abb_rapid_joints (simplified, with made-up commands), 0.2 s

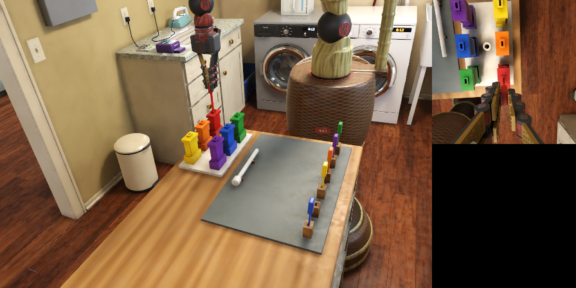R joints 46 5 28 93 0 53 -41, 407 -389 230, 1 0 -100, -10 -100 0, 11. Torso joints 264. Base. Camera 1490 108 708, -77 -36 -53, -36 93 -10
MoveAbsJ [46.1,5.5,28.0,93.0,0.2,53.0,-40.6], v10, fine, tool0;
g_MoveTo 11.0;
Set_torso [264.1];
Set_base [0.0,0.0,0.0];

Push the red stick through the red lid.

MoveAbsJ [46.1,6.0,28.6,93.2,0.2,51.8,-40.6], v20, fine, tool0;
g_MoveTo 0.0;
Set_base [0.0,0.2,0.0];
